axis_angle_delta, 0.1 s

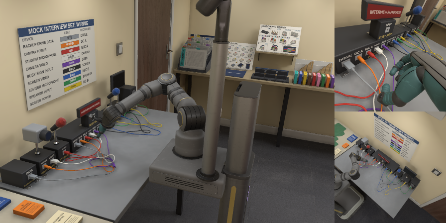R 524 -9 118, 43 12 -90, 27 -96 0, 12, tips 14 22 90, 14 56 91, 5 36 62. Base. Camera -249 1216 806, 30 -88 -36, -94 -34 4

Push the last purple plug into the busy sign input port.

position: -1.1 0.2 -0.1; rotation: 0.04 -0.05 1.00 16.0; gripper: 0.7; thumb: 0.1 0.2 0.0; index: 0.0 0.0 0.1; middle: 0.0 0.1 0.0
base: 0.0 0.0 0.0
